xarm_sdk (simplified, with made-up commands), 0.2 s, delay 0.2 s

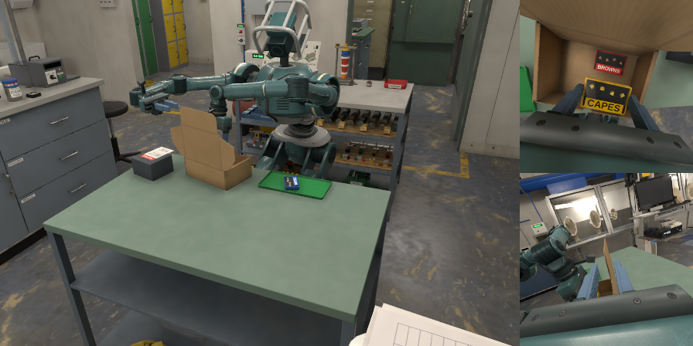R 580 -122 277, 2 100 -1, 100 -2 -4, 28. L 476 -13 112, 22 1 -98, -3 -100 -2, 79. Base. Camera 1467 1010 706, -69 -56 -45, -62 78 -3
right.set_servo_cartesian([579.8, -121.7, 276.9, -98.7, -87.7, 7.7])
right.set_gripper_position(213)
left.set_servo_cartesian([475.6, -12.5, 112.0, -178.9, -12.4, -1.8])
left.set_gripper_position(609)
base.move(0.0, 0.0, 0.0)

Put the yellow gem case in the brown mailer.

right.set_servo_cartesian([579.7, -121.2, 277.0, -98.0, -87.7, 7.0])
left.set_servo_cartesian([475.9, -11.8, 101.3, -179.1, -12.4, -1.6])
left.set_gripper_position(539)
